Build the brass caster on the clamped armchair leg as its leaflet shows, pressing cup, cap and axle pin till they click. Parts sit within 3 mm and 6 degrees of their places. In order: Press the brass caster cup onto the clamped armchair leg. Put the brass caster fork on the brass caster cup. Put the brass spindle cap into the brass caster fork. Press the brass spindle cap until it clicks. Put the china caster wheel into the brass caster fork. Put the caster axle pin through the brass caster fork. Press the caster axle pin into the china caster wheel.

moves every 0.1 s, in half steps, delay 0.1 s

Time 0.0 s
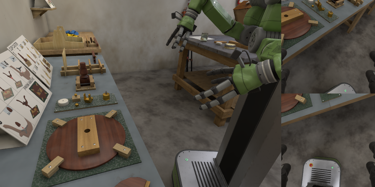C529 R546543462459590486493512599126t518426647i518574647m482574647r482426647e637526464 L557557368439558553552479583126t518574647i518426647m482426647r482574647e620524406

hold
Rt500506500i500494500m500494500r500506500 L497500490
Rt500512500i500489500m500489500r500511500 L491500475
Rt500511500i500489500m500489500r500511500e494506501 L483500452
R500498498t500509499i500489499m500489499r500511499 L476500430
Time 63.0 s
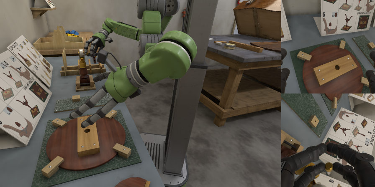C529 R432565495466556425489418444000t518492646i518505646m482514647r482488646e523536513 L468557346423558526516478596126t518574647i518426647m482426647r482574647e512533405

R513516581513462531500
R485516548508476519500
R469514513503488508500
R478508500502496502500
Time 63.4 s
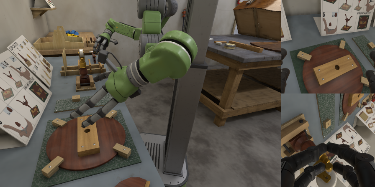C529 R434567508472556422518423438000t518492646i518505646m482514647r482488646e517535517 L468557346423558525516479596126t518574647i518426647m482426647r482574647e512533405

R492500499
hold
hold
hold
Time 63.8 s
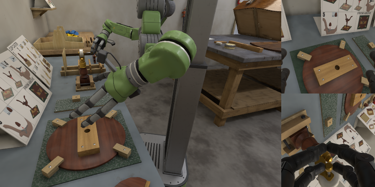C529 R431568508473557422520424438000t518492646i518505646m482514647r482488646e514535518 L468557346423558525516479596126t518574647i518426647m482426647r482574647e512533405

hold
R494502499498500502500
R487502495498502504500
R487500495
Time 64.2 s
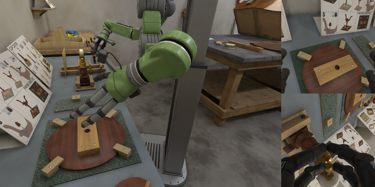C529 R430568508473556422520424438000t518492646i518505646m482514647r482488646e514535518 L468557346423558525516479596126t518574647i518426647m482426647r482574647e512533405

R490500497
R492500497
R490498497
R488498497
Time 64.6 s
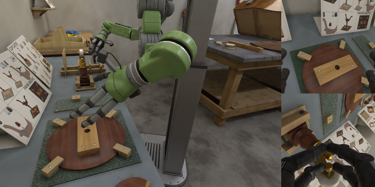C529 R427569506472556422521424438000t518492646i518505646m482514647r482488646e512535519 L468557346423558525516479596126t518574647i518426647m482426647r482574647e512533405

R490500497
R496500498
hold
hold
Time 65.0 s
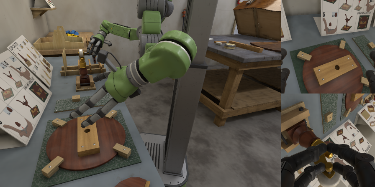C529 R425569506472556422521424438000t518492646i518505646m482514647r482488646e511535519 L468557346423558525516479596126t518574647i518426647m482426647r482574647e512533405

hold
Rt500501500i500498499m500496499r500503499
Rt500495500i500506500m500501499r500498499
Rt500488501i500515501m500507500r500492500
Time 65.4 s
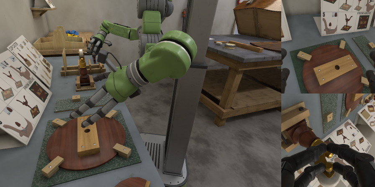C529 R425569506472556422521424438000t518492646i518505646m482514647r482487646e511535519 L468557346423558525516479596126t518574647i518426647m482426647r482574647e512533405

Rt500486501i500517501m500509500r500490500
Rr500491501
hold
Rr500498500
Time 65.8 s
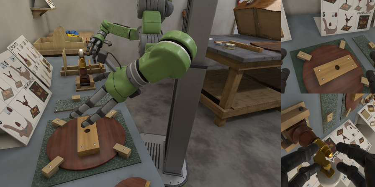C529 R425569506472556422521424438028t518478647i518521647m482522647r482478647e511535519 L468557346423558525516479596126t518574647i518426647m482426647r482574647e512533405

hold
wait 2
R505486510t500495500i500505500m500505500r500495500
R508474521500502496500t500489500i500511500m500511500r500489500
R503466524495508476500t500485500i500516500m500515500r500485500
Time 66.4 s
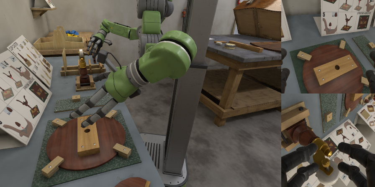C529 R425567507471556422520424438035t518474647i518525647m482525647r482475647e511535520 L468557346423558525516479596126t518574647i518426647m482426647r482574647e512533405

R496462521493516456500t500483500i500518500m500518500r500482500
R487464513494522440500t500485500i500516500m500516500r500484500e452472521
R481472506495524432500e444468522
R478478498497526430500
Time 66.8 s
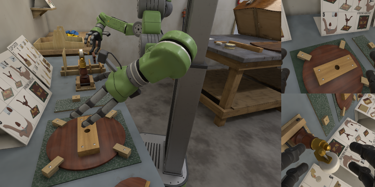C529 R423559511484562423477422442076t518454647i518546647m482546647r482454647e501529524 L468557346423558525516479596126t518574647i518426647m482426647r482574647e512533405

R477482496501530432500
R479484492503532431500
R479486490507532431500
R476492486509532433500
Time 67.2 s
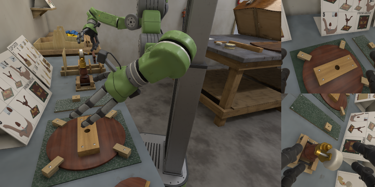C529 R418556510501567426428449453079t518452647i518547647m482548647r482452647e489518527 L468557346423558525516479596126t518574647i518426647m482426647r482574647e512533406

R478500480511532436500
R483518472512528446500
R490534467512522459500
R499538472508514477500
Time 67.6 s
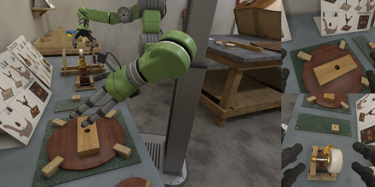C529 R415560504515570430406488467079t518452647i518547647m482548647r482452647e479511526 L468557346423558525516479596126t518574647i518426647m482426647r482574647e512533406

R506530479
R507516489
hold
R502500502
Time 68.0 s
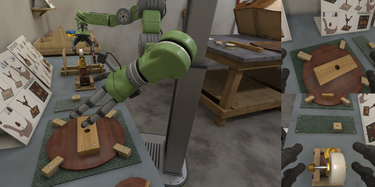C529 R415564501516570431405491469079t518452647i518547647m482548647r482452647e479513524 L468557346423558525516479596126t518574647i518426647m482426647r482574647e512533405

hold
Rt500503500i500498500m500498500r500503500
R502498502t500508500i500492500m500492500r500508500
R502496502500502498500t500512500i500489500m500488500r500512500
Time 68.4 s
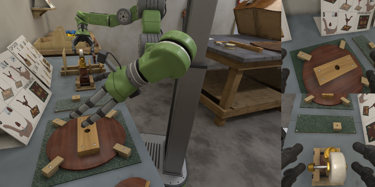C529 R415564501515570431405491469074t518455647i518545647m482546647r482455647e479514524 L468557346423558525516479596126t518574647i518426647m482426647r482574647e512533406

R502496502502502496500t500510500i500488500m500488500r500512500
R500498502502500496500t500511500i500488500m500488500r500507500
R500496500501500494500t500512500i500488500m500501500r500498500
R498496500503500490500t500501499i500498499m500496499r500505499
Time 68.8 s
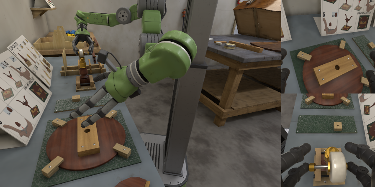C529 R415564501517570431405494470049t518468647i518533647m482538647r482460647e479513525 L468557346423558525516479596126t518574647i518426647m482426647r482574647e512533405

R498496500505498489500t500501498i500495498m500490498r500511498
R498496498505498489500t500504498i500491497m500483497r500518497
R500496498501500492500t500507498i500489497m500482497r500519497
hold
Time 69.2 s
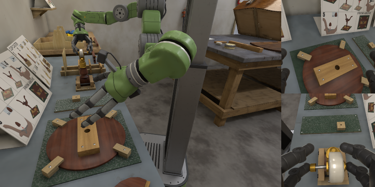C529 R414563501524570433405503469032t518474645i518522644m482536646r482463646e474509525 L468557346423558525516479596126t518574647i518426647m482426647r482574647e512533405

R502498502m500484497
Ri500499500
hold
hold
R500498502t500504499i500495498m500480495r500518495
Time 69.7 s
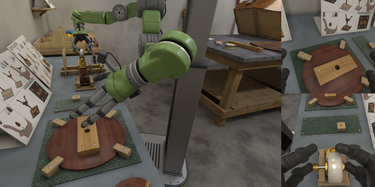C529 R414563501524570433405503470027t518476644i518519644m482535646r482467646e474509525 L468557346423558525516479596126t518574647i518426647m482426647r482574647e512533405

R498498500500500502500t500517494i500478490m500462486r500536487
R498498500t500529485i500462476m500445470r500553471
R498496500t500525486m500445469r500553469
R496496500t500513493i500483490m500450472r500548472
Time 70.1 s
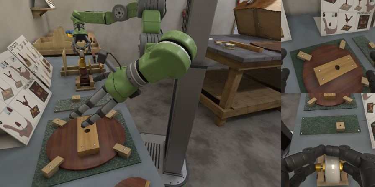C529 R413564500523570433405502470000t518491639i518501635m482528645r482475645e473509525 L468557346423558525516478596126t518574647i518426647m482426647r482574647e512533405

R498496502500500502500t500506497i500491496m500458480r500538480
Rt500500499i500499501m500466486r500530487
Rt500494502i500507504m500475492r500522492
Rt500488504i500515506m500484496r500512496
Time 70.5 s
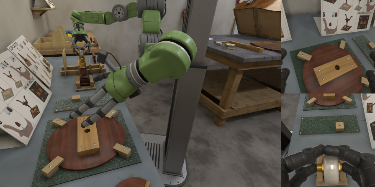C529 R413564500523570433405502470000t518488640i518502637m482528645r482475645e473509525 L468557346423558525516479596126t518574647i518426647m482426647r482574647e512533405

Rt500483505i500523508m500495499r500502499
Rt500497501i500505501m500480494r500517494
Rt500517492i500479488m500462483r500536483
Rt500530485i500462475m500451472r500547472
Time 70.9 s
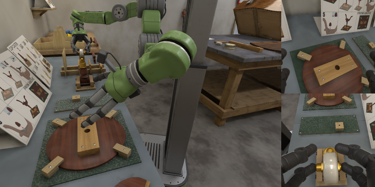C529 R413564500523570433405502470013t518483642i518511640m482528645r482474645e473509525 L468557346423558525516479596126t518574647i518426647m482426647r482574647e512533405

Rt500523488i500470481m500451471r500547472
Rt500510495i500487493m500454474r500544475
R500498502t500503499i500495499m500462482r500537483
R500498502500498502500t500497501i500503502m500470488r500529488
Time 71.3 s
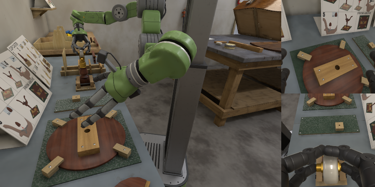C529 R412564500523570433405501470000t518491638i518501636m482527645r482474645e473509525 L468557346423558525516479596126t518574647i518426647m482426647r482574647e512533405

Rt500491503i500511505m500479493r500519493
R500498502498498502500t500486505i500519508m500489497r500510498
Rt500489504i500515506m500488497r500511497
R502498502500500502500t500508497i500489494m500469487r500531488
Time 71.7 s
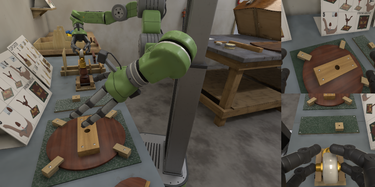C529 R412564500523570432405500468018t518480643i518514642m482527645r482472645e472509525 L468557346423558525516479596126t518574647i518426647m482426647r482574647e512533405

Rt500527486i500465476m500452472r500548472
Rt500526486i500466477m500452471r500548471
Rt500513493i500483490m500453472r500547472
Rt500508496i500489494m500457476r500543477
Rt500493503i500508505m500476491r500524492
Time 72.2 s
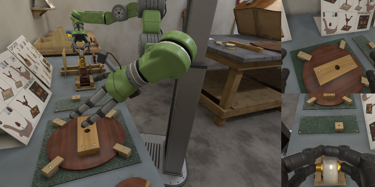C529 R412564500522570433405500468000t518491638i518501635m482526645r482474645e473509525 L468557346423558525516479596126t518574647i518426647m482426647r482574647e512533405

Rt500475507i500532511m500502500r500498501
Rt500469508i500541512m500512502r500488502
Ri500533507m500514501r500486501
Rt500489502m500513501r500487501
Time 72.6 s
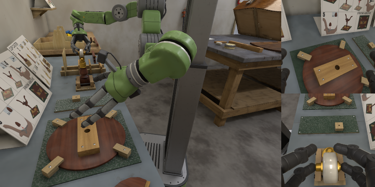C529 R412563500522570433405500468051t518465646i518531647m482532646r482468646e473509525 L468557346423558525516479596126t518574647i518426647m482426647r482574647e512533406

Rt500498500i500505500m500505500r500495500
Ri500501500m500501500r500499500
Rm500498500r500502500
Rt500501500
Ri500499500
hold
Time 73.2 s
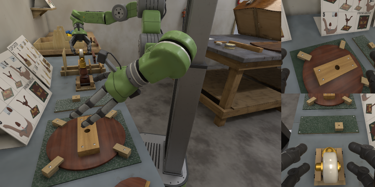C529 R412563500522570433405500468064t518460647i518540647m482539647r482461647e473509525 L468557346423558525516479596126t518574647i518426647m482426647r482574647e512533405

hold
R500482504i500499500e498496502
R503464510500502500500e504492504
R512456519496518500500
R523458528490536501500
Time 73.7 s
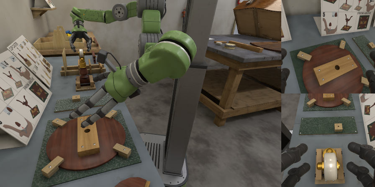C529 R412558502520571432404499471063t518460647i518540647m482539647r482461647e473508525 L468557346423558525516479596126t518574647i518426647m482426647r482574647e512533406

R534472533484544502500
R538488534482546500500
R540500532480546498500
R537506530478544498500
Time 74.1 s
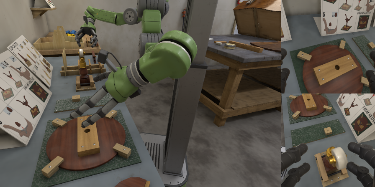C529 R419553509492561421400497509063t518460647i518539647m482539647r482461647e494515526 L468557346423558525516479596126t518574647i518426647m482426647r482574647e512533406

R533508529482536498500
R529508523486524500500
R517504512492512501500
R507502505
